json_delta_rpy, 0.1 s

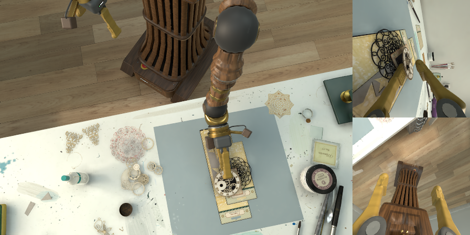R 429 41 275, 0 0 -100, 0 -100 0, 100. L 548 547 37, 67 66 -34, 24 24 94, 22. Camera 659 434 908, -19 -13 -97, -55 84 0

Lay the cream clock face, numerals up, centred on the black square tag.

{"left": {"position": {"x": -0.3, "y": 0.2, "z": -0.4}, "rotation": {"roll": -1.1, "pitch": 0.9, "yaw": 0.0}}}
